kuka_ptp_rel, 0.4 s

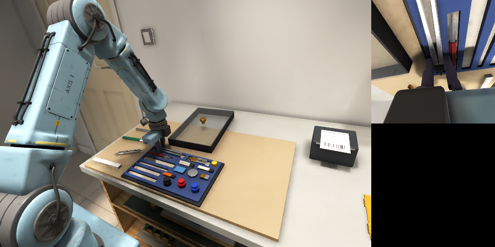R joints -16 39 -9 114 4 33 78, 517 74 42, -1 0 -100, -100 -3 1, 19. Torso joints 502. Base. Camera 16 -402 499, 72 50 -48, 51 -85 -12

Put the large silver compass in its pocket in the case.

PTP_REL {A1 -2.36, A2 0.02, A3 -2.13, A4 0.09, A5 -1.24, A6 0.00, A7 1.77}
GRIP(0.5)
